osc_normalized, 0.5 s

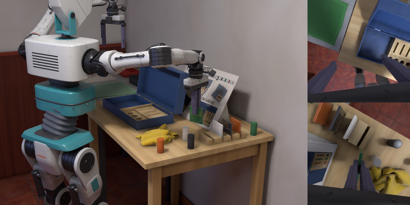R 336 -550 127, 2 -2 -100, -98 18 -2, 7. L 503 75 357, 0 0 -100, 0 -100 0, 128. Base. Camera -1256 -1378 744, 79 53 -31, 56 -83 0

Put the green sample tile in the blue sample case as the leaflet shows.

[0.112, 0.496, 0.001, -0.036, -0.006, 0.579, 1.00, 0.000, 0.000, 0.000, 0.000, 0.000, 0.000, -1.00, 0.000, 0.000, 0.000]
